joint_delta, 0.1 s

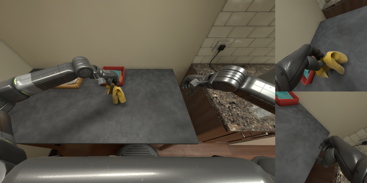R joints 53 76 -54 132 57 -69 48, 394 -282 173, 0 0 -100, 99 14 0, 34, tips 15 22 124, 21 71 125, 4 71 125, -12 71 121, -27 74 109. L joints 76 55 -81 114 71 -55 17, 448 149 149, 0 0 -100, -71 70 0, 0, tips 18 -40 124, 25 -55 125, 5 -53 126, -12 -50 122, -27 -51 109. Torso joints 369. Base. Head 0 53. Camera 67 0 593, 60 0 -80, 0 -100 0

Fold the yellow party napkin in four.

Rt500500500i500500500m500500500r500500500l500500500 L502480503478571509384500t502468483i495517492m500511495r500501500l500500500 B500500500
